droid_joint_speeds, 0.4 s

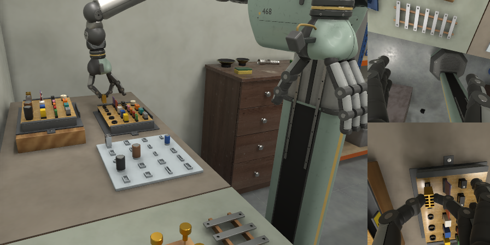R joints 98 67 -123 75 -68 11 -73, 476 -564 80, -6 2 -100, -99 15 6, 9, tips 0 -13 144, 23 77 145, 0 13 146, -23 80 144. L joints 141 59 -134 131 -76 19 -115, 399 311 273, 0 1 -100, 0 -100 -1, 126, tips 0 76 145, 23 -74 147, 0 -74 147, -23 -74 147. Torso joints 792. Base. Camera 860 598 433, -52 -77 -37, -84 55 3

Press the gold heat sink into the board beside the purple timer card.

[-0.02, 0.00, 0.00, 0.00, 0.03, -0.01, 0.00, 1.00, 0.000, 0.000, 0.000, 0.000, 0.000, 0.000, 0.000, 0.000, 0.000, 0.000, -0.006, 0.002, 0.00, 0.00, 0.00, 0.00, 0.00, 0.00, 0.00, 0.00, 0.000, 0.000, 0.000, 0.000, 0.000, 0.000, 0.000, 0.000, 0.000, 0.000, 0.000, 0.000, 0.000, 0.000, 0.000, 0.000]
